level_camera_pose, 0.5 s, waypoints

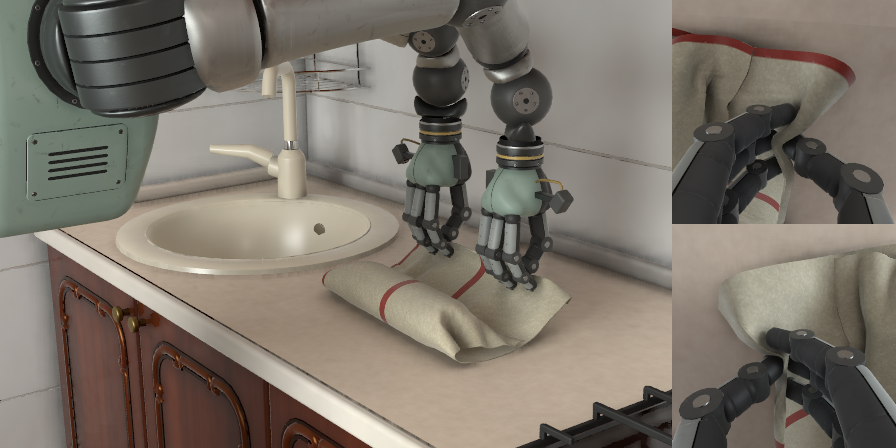R 225 455 1375, -1 100 -2, -84 -2 -55, 0, tips 0 -9 144, 23 -4 145, 0 9 147, -23 3 145. L 138 450 1523, -1 100 -2, 84 1 54, 0, tips 0 7 144, 23 0 145, 0 -11 146, -23 -2 147. Base. Camera 519, -1 27 96, 100 2 0
R556614594499600498416498445000t500500500i500500500m500500500r500500500 L534613631499600498584501554000t500500500i500500500m500500500r500500500 B500500500

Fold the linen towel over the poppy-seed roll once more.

R546604586500600499416499446000t500506498i500499500m500494498r500498499 L527605626500600500584500555000t500492497i500501500m500505498r500504497 B499501500
